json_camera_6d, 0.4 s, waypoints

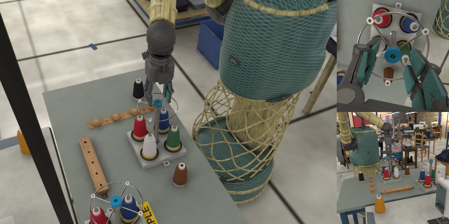R -35 -52 1061, -6 70 71, 94 -19 27, 50. Base. Camera 980, 6 -70 -71
{"arm": {"position": [-0.035, -0.052, 1.061], "rotation": [-0.326, -0.685, 0.651, 0.943, -0.190, 0.273], "gripper": 0.050}, "base": [0.000, 0.000, 0.000]}

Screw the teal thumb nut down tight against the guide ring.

{"arm": {"position": [-0.072, -0.118, 1.048], "rotation": [-0.326, -0.685, 0.651, 0.943, -0.190, 0.273], "gripper": 0.080}, "base": [0.000, 0.000, 0.000]}
